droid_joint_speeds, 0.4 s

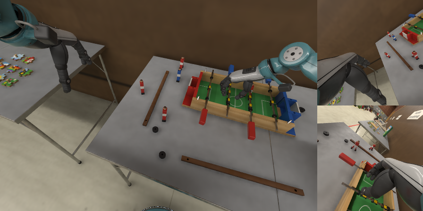R joints 81 48 -75 74 105 -61 -48, 586 -256 134, 0 0 -100, 42 91 0, 34, tips 15 22 124, 21 71 126, 4 71 126. L joints 86 59 -49 131 71 -103 61, 448 244 319, -3 0 -100, -100 0 3, 96, tips 15 12 123, 21 -106 124, 4 -106 125. Torso joints 267. Base. Camera 160 6 556, 63 5 -77, 8 -100 0

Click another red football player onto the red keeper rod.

[0.00, 0.00, 0.00, 0.00, 0.00, 0.00, 0.00, 0.64, 0.000, 0.000, 0.000, 0.000, 0.000, 0.000, 0.000, 0.000, 0.000, 0.00, 0.00, 0.00, 0.00, 0.00, 0.00, 0.00, 0.00, 0.000, 0.000, 0.000, 0.000, 0.000, 0.000, 0.000, 0.000, 0.000, 0.000, 0.025, -0.014, 0.218]
